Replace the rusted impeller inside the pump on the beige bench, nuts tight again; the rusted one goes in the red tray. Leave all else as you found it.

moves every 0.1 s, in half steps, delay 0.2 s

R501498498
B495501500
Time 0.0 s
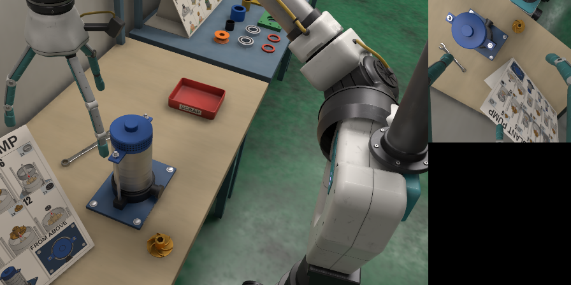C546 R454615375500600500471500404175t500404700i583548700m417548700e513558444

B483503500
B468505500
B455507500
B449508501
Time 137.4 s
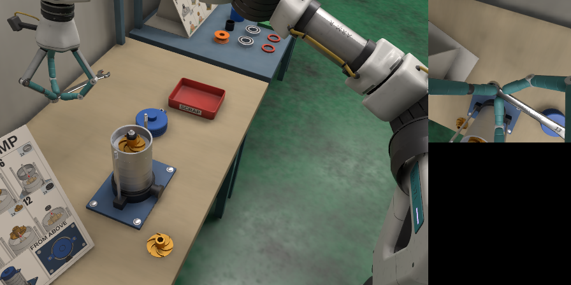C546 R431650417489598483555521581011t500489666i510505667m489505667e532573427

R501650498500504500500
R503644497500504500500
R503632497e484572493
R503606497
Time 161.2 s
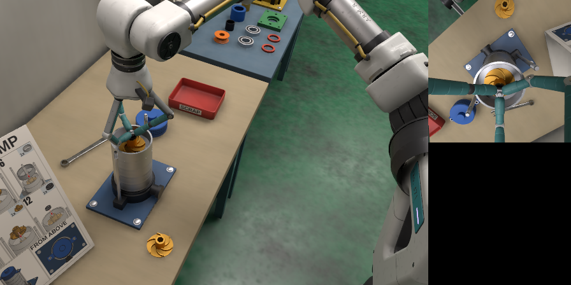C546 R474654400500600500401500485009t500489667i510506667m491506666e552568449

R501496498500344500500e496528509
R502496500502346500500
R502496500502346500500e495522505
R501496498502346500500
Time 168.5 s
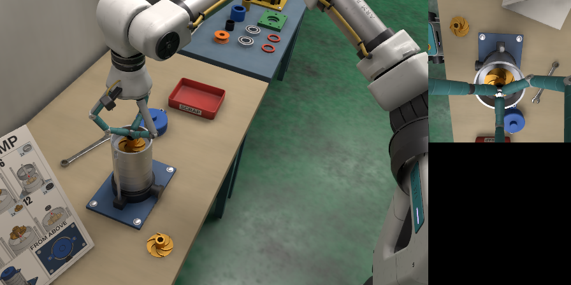C546 R474653400500600500426500567009t500489667i510505667m491505667e552564447

R501498498500344500500
R501498498500344500500e496530511
R501498498500344500500
R501498498500342500500e496528509
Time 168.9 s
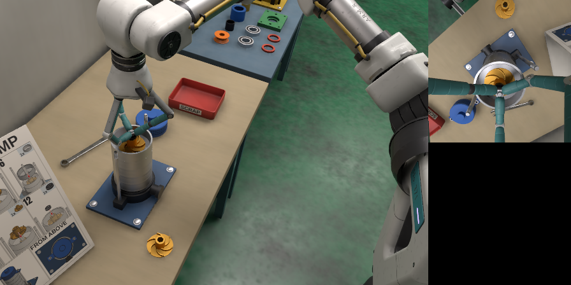C546 R474653400500600500401500484009t500490667i510505667m491506667e552570449

R501498498500342500500
R502496500502344500500e495522505
R501496498502344500500
R501498498500344500500e497522507
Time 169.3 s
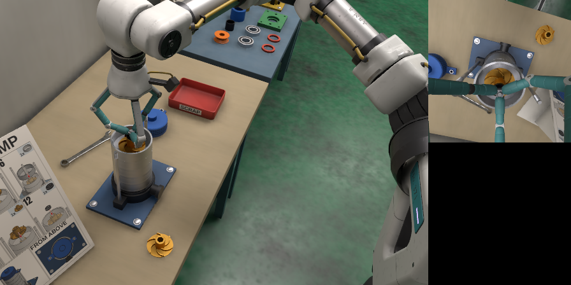C546 R474653400500600500450499413009t500490667i510505667m491506667e551574451

R501498498500344500500
R502498500500344500500
R501496498500344500500e497522505
R502496500500344500500
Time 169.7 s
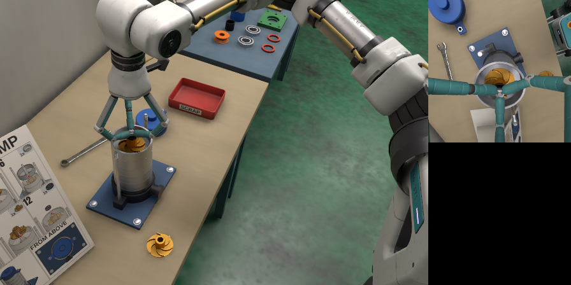C546 R474653400500600500546500411009t500490667i510505667m491506667e550579452

R501496498500370500500t500503499i497498498m503497498
R501498498500416502500t500501500i500500501m501500500
R501498498t500499500i501501500m500501500
Rt500498500i502501500m499501500
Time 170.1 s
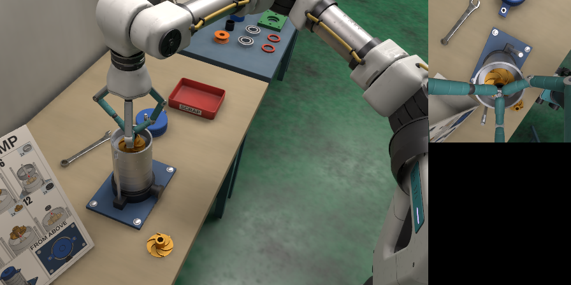C546 R474653400500600500596500473009t500489667i509505667m490506667e550582453

Rt500497499i502501499m499501499
Ri503501500m498501500
Rt500494500i506503500m494504500
Rm495503500
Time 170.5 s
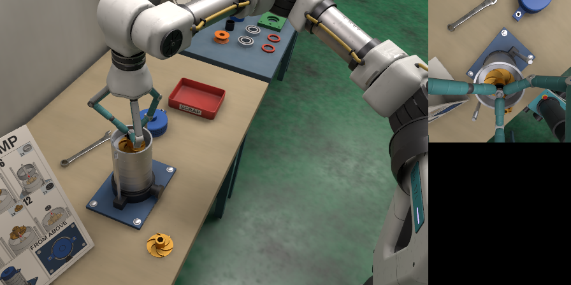C546 R474653400500600500599500483013t500487667i511507667m488507667e550582453

hold
hold
R501498498500526500500t500499500e500494498
R501496498500570500500
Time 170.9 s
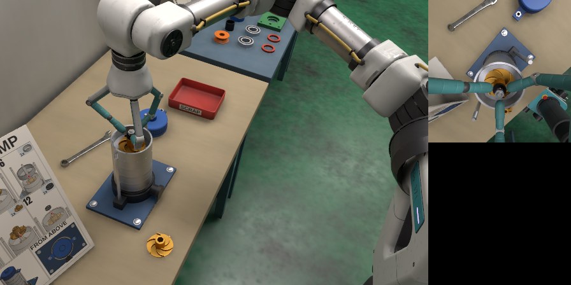C546 R474653400500600500599500483025t500481667i517510667m483510667e550582453

R501496498500612500500e499484494
R501496498500636500500
R501496498500646500500e501480494
R501498498500648500500
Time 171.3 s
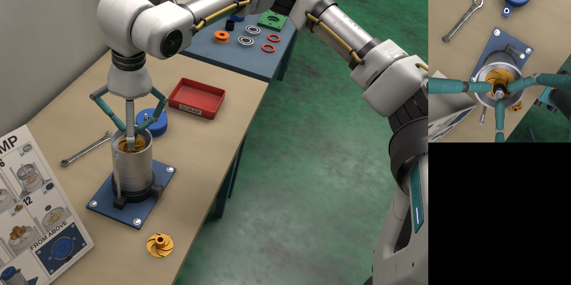C546 R474653400500600500589500454026t500480667i517510667m483510667e550581453

R501498498500650500500e501480496
R503498497500650500500
R501498498500650500500e503478493
R501498498500650500500
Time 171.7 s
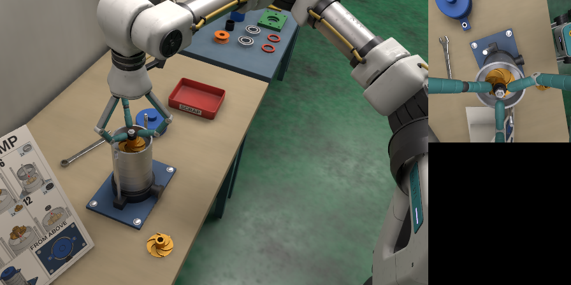C546 R474653400500600500525500403026t500480667i517510667m483510667e551577452

R501498498500650500500e503478493
R501496498500650500500
R501496498500650500500e504476493
R501498498500650500500
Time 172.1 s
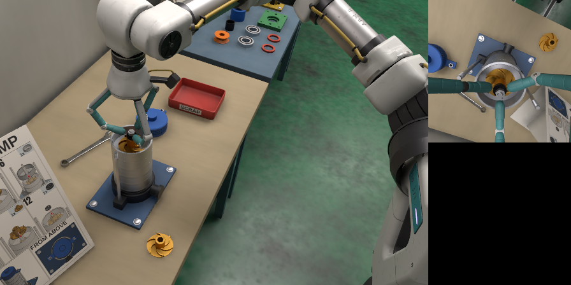C546 R474653400500600500435500424026t500480667i517510667m483510667e551572450

R500498498500650500500e504472489
R501496498500648500500
R501496498500648500500
R501498498500650500500e503472487
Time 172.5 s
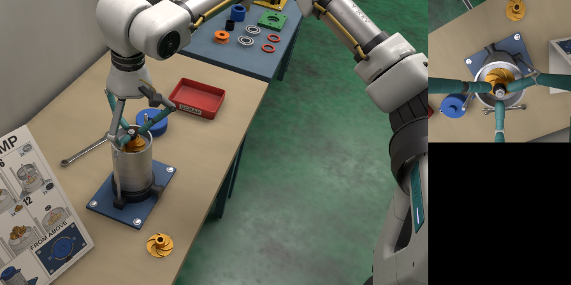C546 R474653400500600500401500488026t500480667i517510667m483510667e551569449

R500498498500650500500
R501498498500650500500
R501496498500624502500e503474487
R501498498500578502500
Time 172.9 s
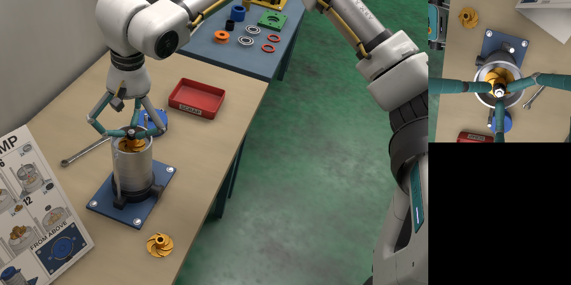C546 R474653400501600500426501567026t500480667i517510667m483510667e552564447

hold
R503498497500512500500
hold
hold
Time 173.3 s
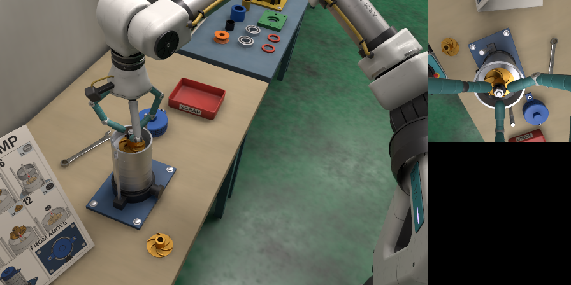C546 R474653400500600500471500596026t500480667i517510667m483510667e553560445

Rt500503500i498499500m502499500
Rt500505500i496498500m504497500
Rt500505500
Rt500505500i496498500m504498500
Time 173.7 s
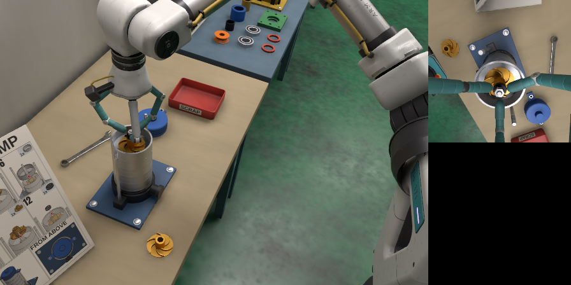C546 R475653400500600500472500596024t500482667i516509667m484510667e553560445

Rt500505500i496498500m504498500
Rt500505500i496497500m504498500
Rt500499500i496497500m504498500
Rt500502498i499499499m501499499
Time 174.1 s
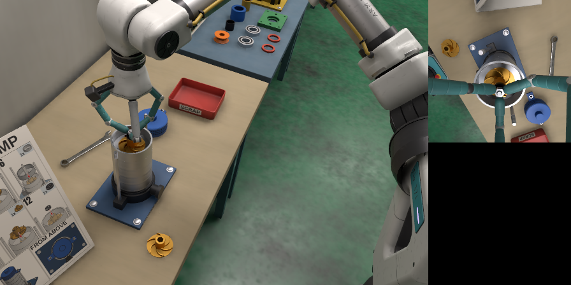C546 R475653400500600500472500596011t500488668i511506667m490506667e553560445

Rt500504497i496498497m503498498
Rt500508496i494497495m505497496
R501498498500494500500t500506497i495497497m504498497
R501496498500454500500t500504498i496497498m503498498
R501496498500410500500
